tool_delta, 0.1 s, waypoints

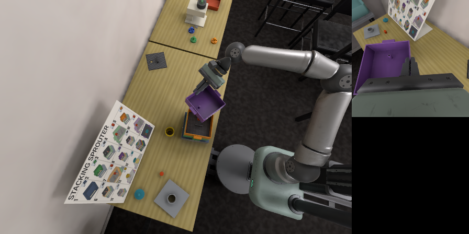R 123 675 329, -59 68 -43, -60 0 80, 3. Base. Camera 906, 4 96 29, 100 -4 0

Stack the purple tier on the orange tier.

R528473531525501478497
